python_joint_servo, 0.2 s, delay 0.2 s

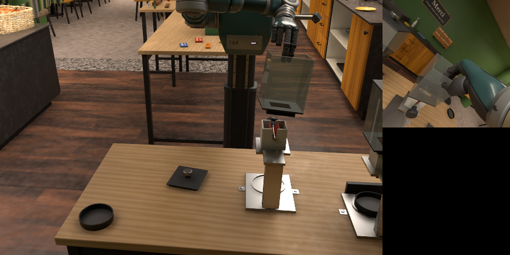R joints 108 -4 -90 120 45 -115 105, 424 164 419, 53 -9 -84, 85 11 52, 0, tips 14 42 123, 24 53 125, 6 54 126, -10 43 56, -22 41 51. Torso joints 757. Base. Camera 1563 111 749, -88 -18 -45, -19 98 -2
arm.servo_j([1.889, -0.064, -1.577, 2.088, 0.777, -2.012, 1.830])
arm.gripper.move(0.000)
arm.move_thumb(0.014, 0.042, 0.123)
arm.move_index(0.024, 0.053, 0.125)
arm.move_middle(0.006, 0.054, 0.126)
arm.move_ring(-0.010, 0.043, 0.056)
arm.move_little(-0.022, 0.041, 0.051)
torso.move(0.757)
base.move(0.000, 0.000, 0.000)

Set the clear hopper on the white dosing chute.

arm.servo_j([1.929, -0.094, -1.650, 2.086, 0.804, -1.971, 1.918])
arm.move_thumb(0.023, 0.086, 0.092)
arm.move_index(0.017, 0.028, 0.110)
arm.move_middle(0.003, 0.025, 0.105)
arm.move_little(-0.021, 0.041, 0.051)
